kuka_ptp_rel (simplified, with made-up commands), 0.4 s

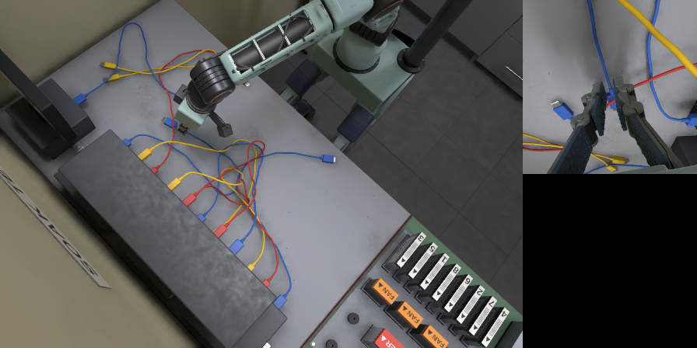R joints -14 33 -31 82 2 61 60, 598 -137 867, 8 -26 -96, 96 30 0, 13. Torso joints 162. Base. Camera 851 229 1786, -31 -15 -94, -69 71 12

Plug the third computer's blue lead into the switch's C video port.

PTP_REL {A1 0.90, A2 1.31, A3 0.73, A4 1.32, A5 1.09, A6 -2.30, A7 -0.49}
GRIP(0.0)
